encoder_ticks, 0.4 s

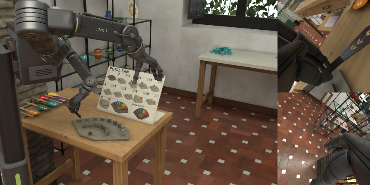R joints 45 132 -49 128 112 -40 6, 337 -451 1299, 0 0 -100, 100 0 0, 81, tips 13 -10 103, 18 89 104, 3 90 105, -11 90 102, -24 88 86. L joints 67 43 -118 97 100 -72 -130, 287 223 913, -5 2 -100, 100 2 -5, 10, tips 13 -28 105, 20 -51 105, 5 -50 106, -8 -34 48, -18 -35 43. Torso joints 928. Base. Camera -235 -1300 1639, 50 79 -36, 85 -53 2
2562,3545,1489,3501,3317,1598,2111,81,13,-10,103,18,89,104,3,90,105,-11,90,102,-24,88,86,2809,2539,702,3148,3190,1225,573,10,13,-28,105,20,-51,105,5,-50,106,-8,-34,48,-18,-35,43,928,0,0,2048

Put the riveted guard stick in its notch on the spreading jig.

2564,3546,1486,3503,3317,1599,2110,81,13,-10,103,18,89,104,3,90,105,-11,90,102,-24,88,86,2789,2290,695,3028,3233,1238,640,0,14,-39,101,19,-47,104,5,-45,103,-8,-34,48,-17,-34,44,928,0,0,2048
